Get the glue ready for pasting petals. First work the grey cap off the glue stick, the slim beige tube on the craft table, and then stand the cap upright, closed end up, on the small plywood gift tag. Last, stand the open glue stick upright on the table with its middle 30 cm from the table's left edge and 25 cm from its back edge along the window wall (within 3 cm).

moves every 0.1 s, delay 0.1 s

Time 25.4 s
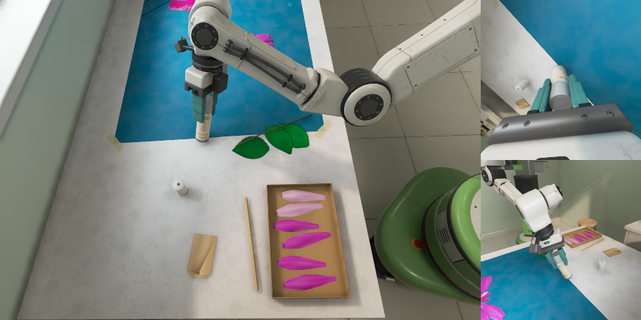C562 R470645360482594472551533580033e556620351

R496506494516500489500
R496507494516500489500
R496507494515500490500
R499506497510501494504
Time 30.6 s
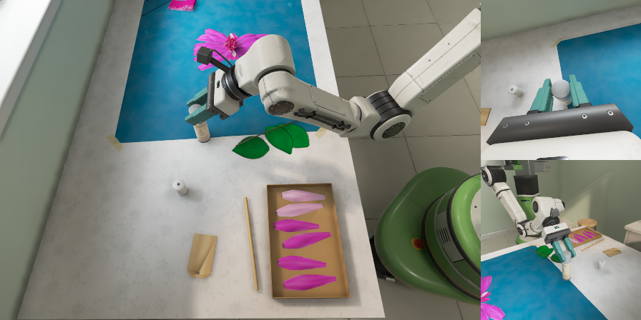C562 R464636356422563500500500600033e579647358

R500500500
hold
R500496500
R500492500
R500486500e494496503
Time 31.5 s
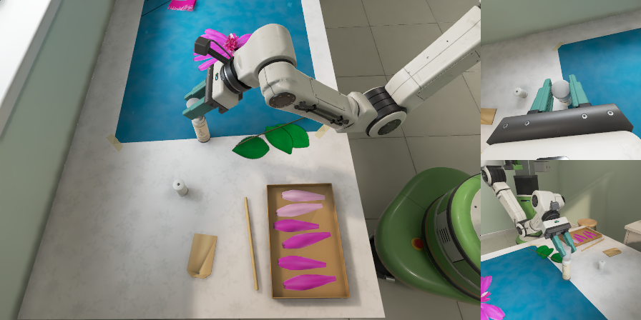C562 R464630355422563500500500600033e575645359

hold
hold
R501501485500497500500
R501502469500493500500
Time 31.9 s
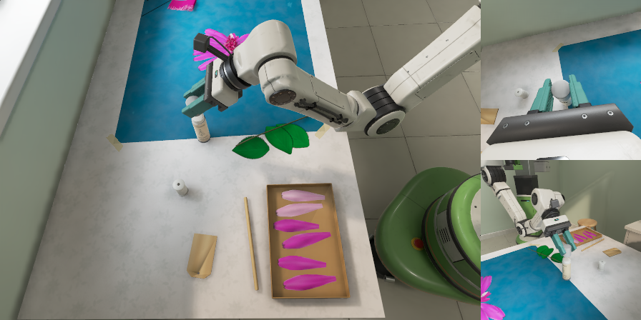C562 R464629356422563500500500600033e575645359

R501504456500491500500
R501505450500489500500
R501505446500488501500
R502504445500488501500e499497494
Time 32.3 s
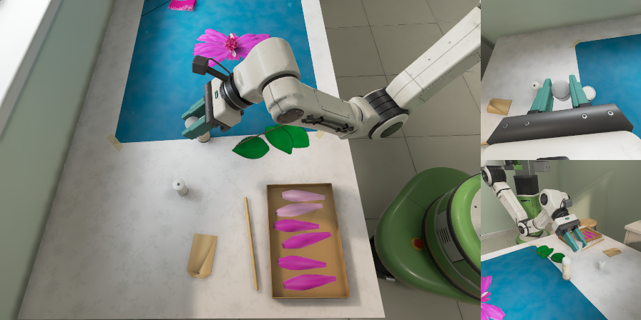C562 R465631336423563489485500599033e576644355

R502505445500488500500
R502505445500488500500
R502506445500488500500e495494492
R502505446500488500500e493493495
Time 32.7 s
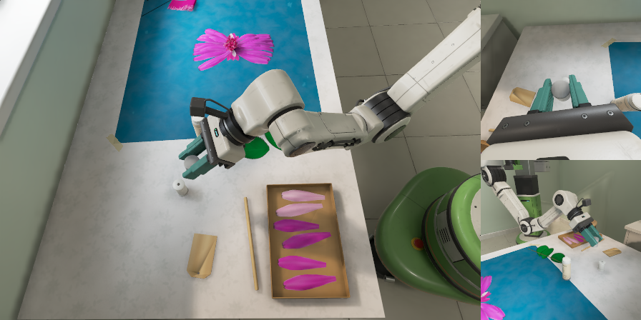C562 R466633316426563477471500596033e575643353

R502506447499488500500e493491494
R502507448499489500500e491490496
R503512452500489500500e493492496
R502518460500490500500e494495499
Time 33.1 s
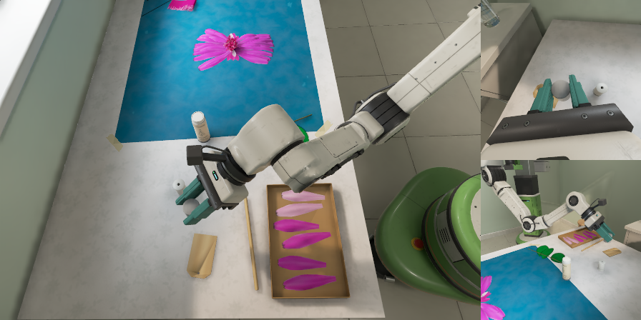C562 R467635293430563465455500589033e572639350

R502524470e497498501
R500528481
R500528489
R501525495
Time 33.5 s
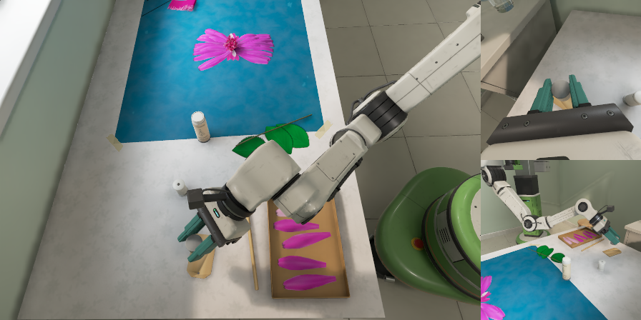C562 R468645280434563459448500585033e571638350

R501521499
R500518500
R500513501
R500508501
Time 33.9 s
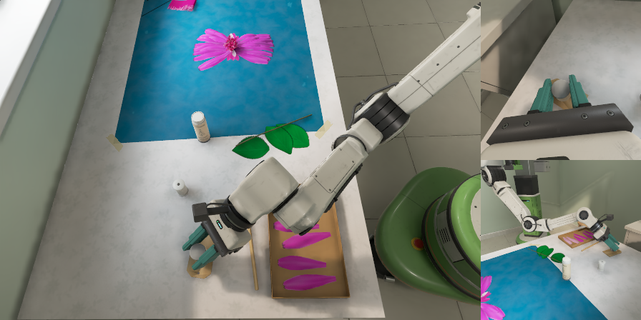C562 R468655278434563459448500585033e573640350

hold
R500501500
hold
hold
R500500500500500500527
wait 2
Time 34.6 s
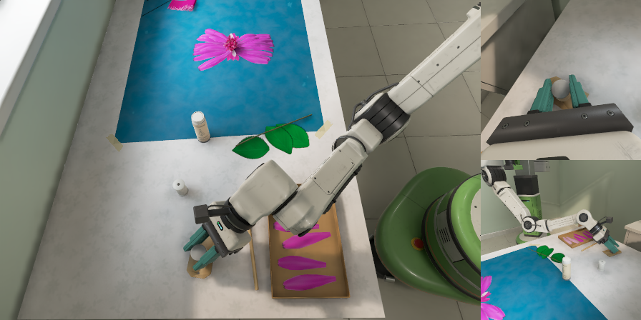C562 R468657278434563459448500585033e573640350

hold
hold
hold
hold
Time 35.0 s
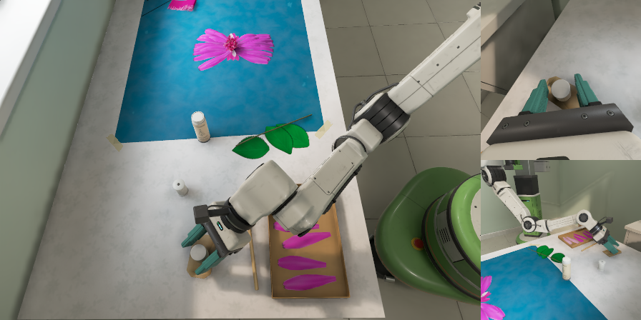C562 R468657278434563459448500585057e573640350

hold
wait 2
R506486503
R512472508
R515463517500501500500
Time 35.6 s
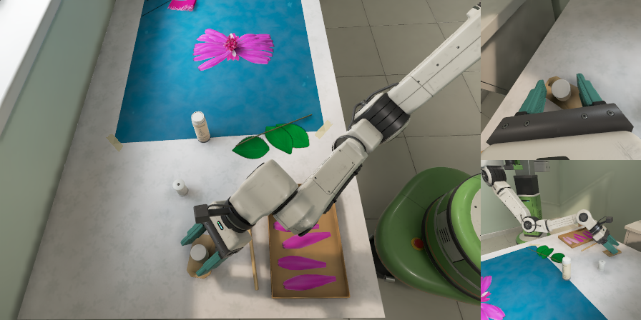C562 R468655279434563459448500585060e573640351

R515462526500504500500
R512465536500506500500e506508509
R510472545500506500500e507509511
R506481552500506500500
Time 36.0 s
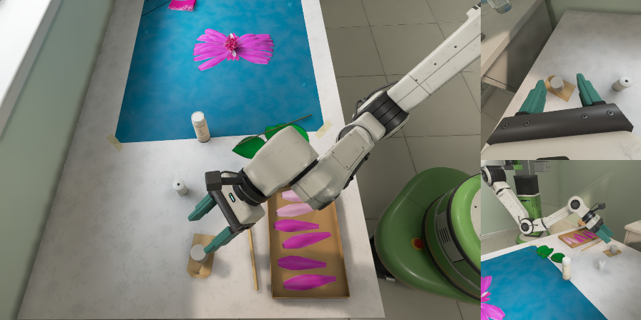C562 R474640289432562462452500587060e575643354

R504486554500507500500
R502490556500507500500
R503492556500507500500
R503495556500507500500
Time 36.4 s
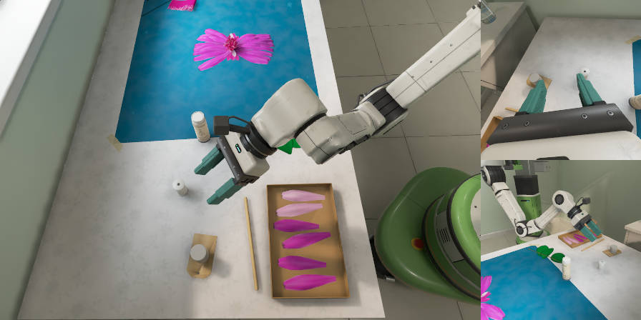C562 R476633311428562468460500592060e578647362

R503498555501507500500
R502500555500507500500
R503501552500507500500e509507511
R503502547500506500500
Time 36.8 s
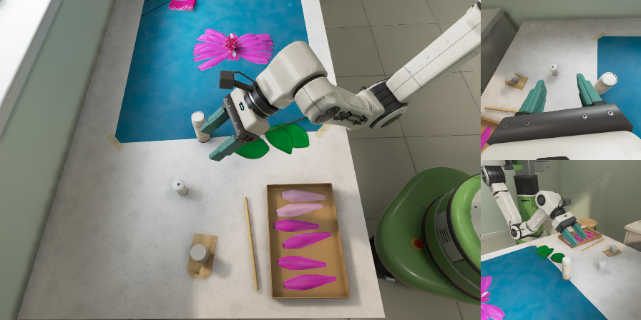C562 R477632335425562476469500595060e581651369

R503502540500505500500
R502501533
R501501526500502500500
R501501519e501501511
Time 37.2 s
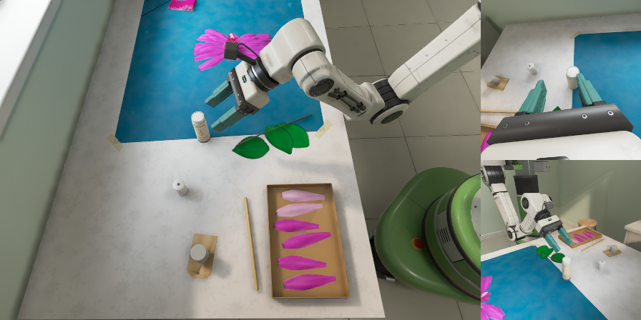C562 R478633352424562481476501597060e584653373

R501500512e500501511
R501500506e500500507
hold
R500500500
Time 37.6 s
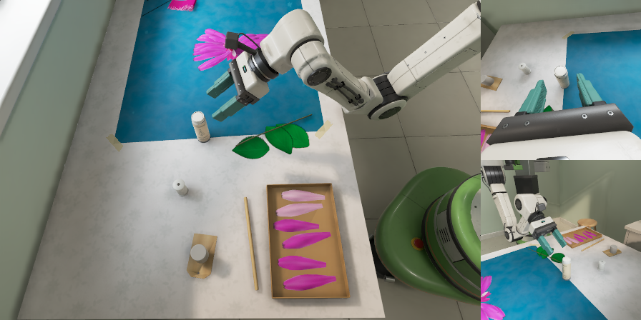C562 R478633358424562482477500597060e585654377

hold
R499502500500500500494
R493511498
R486522496
R481528494
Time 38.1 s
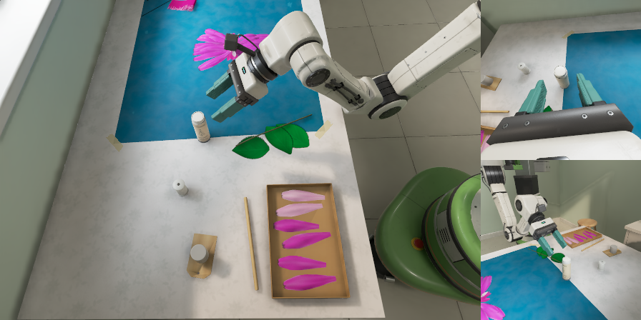C562 R477635358424562482477500597060e585654377

R480528494
R481523495
R484517496
R488510497
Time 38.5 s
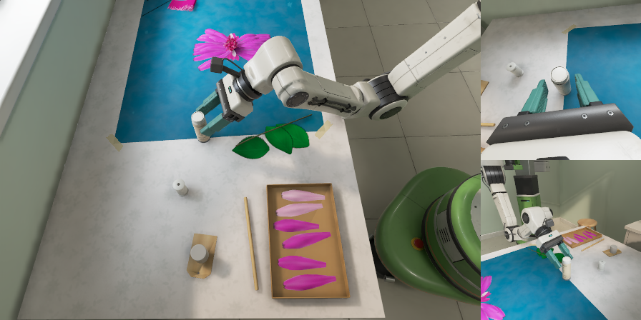C562 R469646355424562482477500597054e585654377

R492506498
R495502499
hold
hold
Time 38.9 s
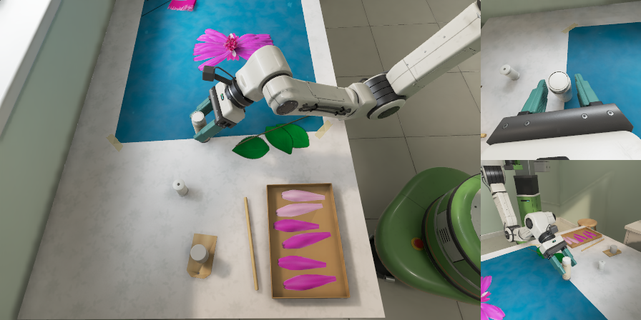C562 R465650354424562482477500597054e583653377

hold
R501500500500500500494
hold
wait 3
R500499500500500500494
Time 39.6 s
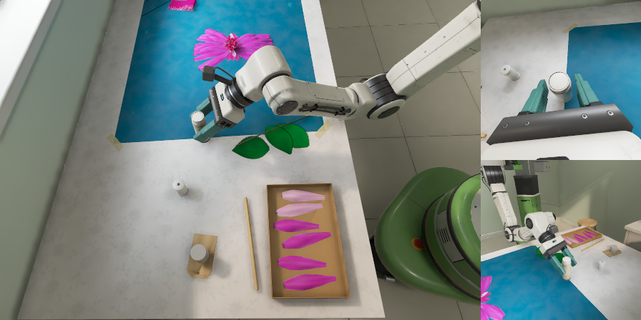C562 R465650354424562482477500597048e583653377

hold
R500500500500500500494
R500500500
R500500500500500500494
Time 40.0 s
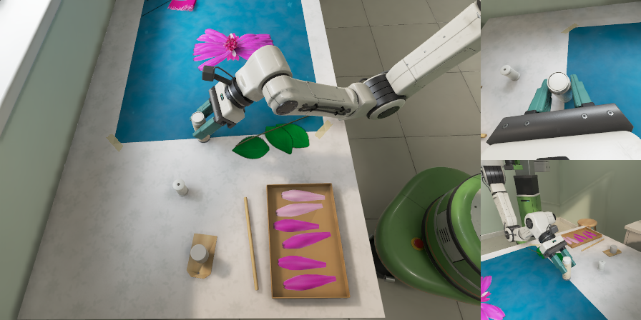C562 R465649354424562482477500597037e583653377

hold
R500500500500500500494
R500498500
R500494500
R500489500
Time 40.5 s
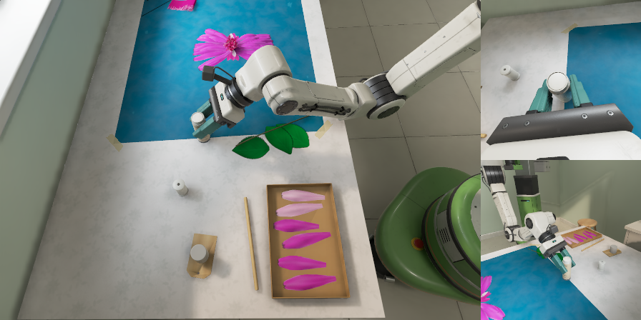C562 R465649354424562482477501597036e583653377

R500485500
R500485500
R500488500
R500493500
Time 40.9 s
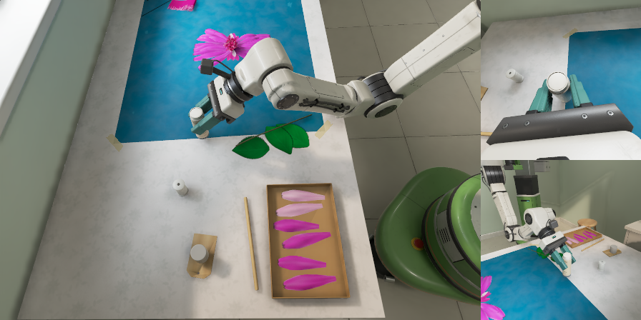C562 R465644354424562482477500597036e581651377

hold
hold
hold
R491499489
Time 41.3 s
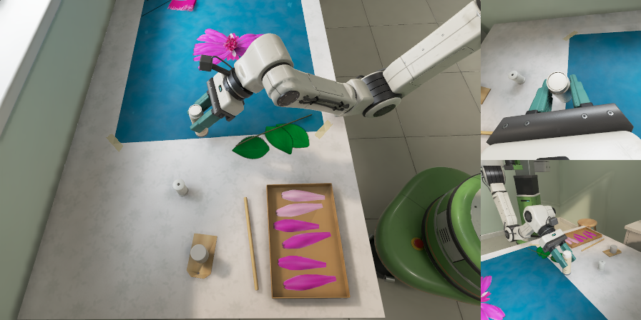C562 R465642354424562482477500597036e580651377

R480498477500499500500
R471497467501498500500
R468497463500498500500e472478492
R467497462500498500500
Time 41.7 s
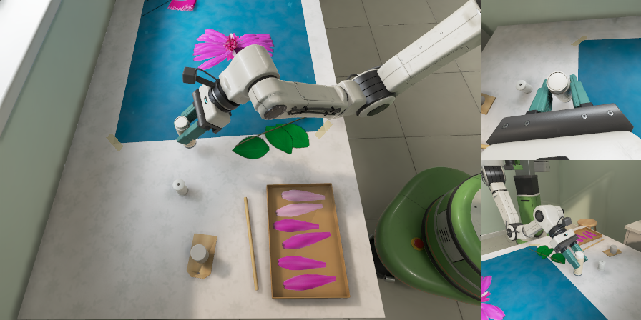C562 R456642344424562481475500597036e574647375

R469498465500498500500
R472498468
R475500471500498501500
R480505477
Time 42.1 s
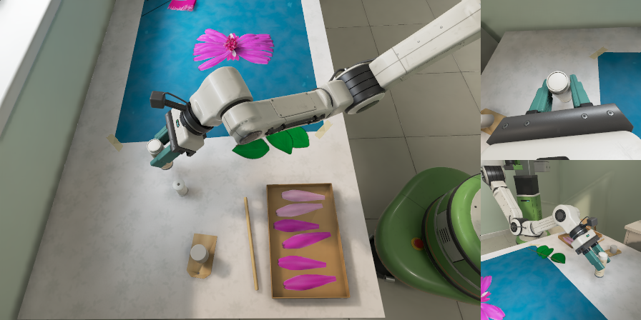C562 R443641330425563479473500596036e563636369

R485511482
R491514490
R496515495
R499512499
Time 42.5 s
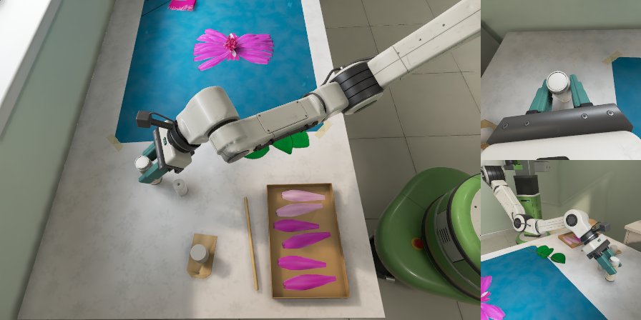C562 R438646323425562478472500596036e558630365

R501509499
R501504500
hold
hold
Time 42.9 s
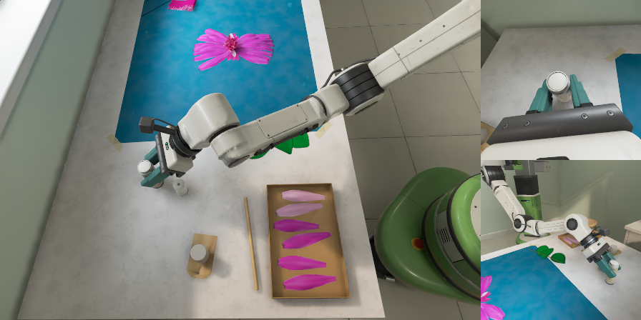C562 R438649323425562478472500596036e559631365

R500500501500500500528
hold
hold
R500500500
hold
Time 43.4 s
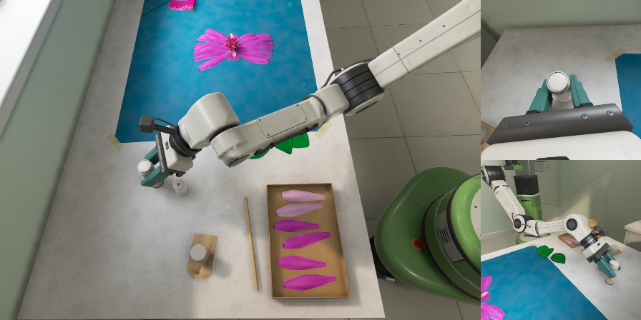C562 R438650323425562478472500596039e559631365

hold
hold
hold
R505495501
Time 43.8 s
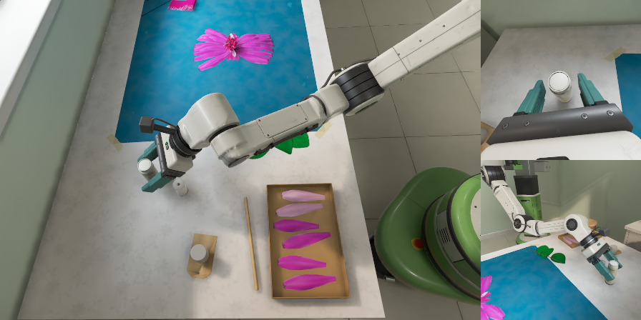C562 R438650323425562478472500596064e559631365

R513488504
R521480506
R526472507e511513504
R527465507
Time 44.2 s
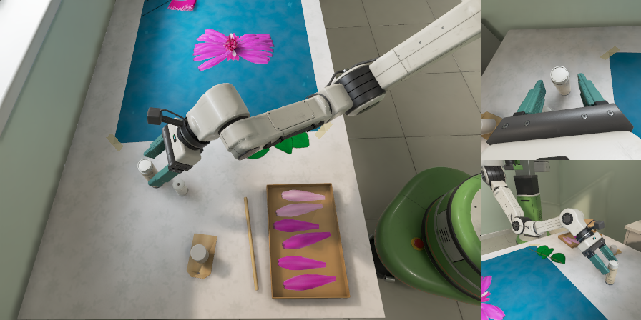C562 R444644325425562478472500596064e562634367

R525462507
R522464507
R518467505
R514474503
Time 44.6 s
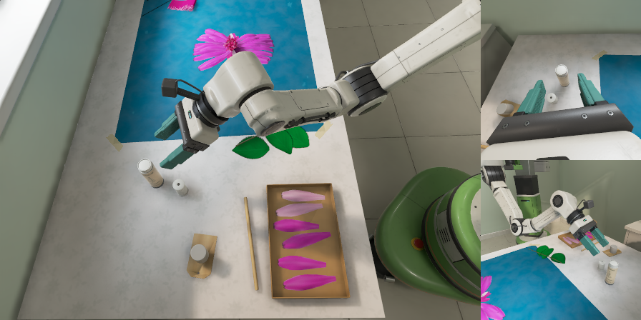C562 R454629328424562478472500596064e564637369

R509482502
R505490501
hold
R501499500
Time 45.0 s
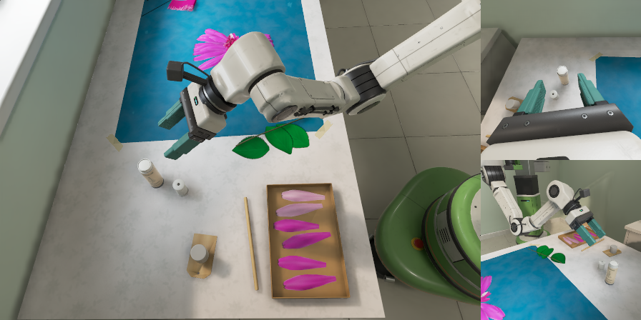C562 R457622329425562478472500596064e563637369

hold
hold
hold
hold
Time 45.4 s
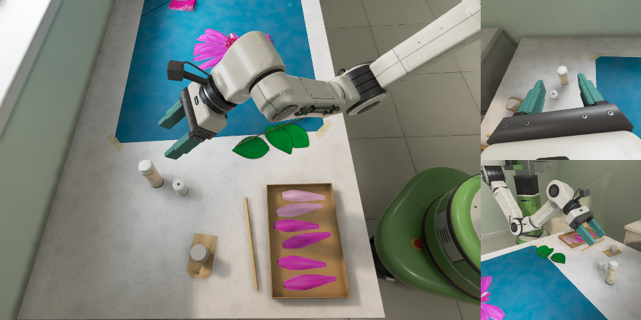C562 R458622329425562478472500596064e563637369

hold
hold
hold
hold
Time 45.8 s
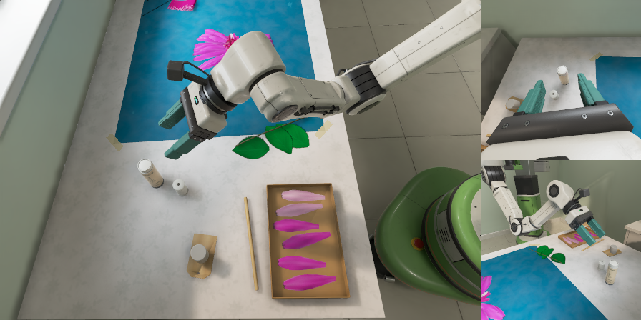C562 R458622329425562478472500596064e563637369

done
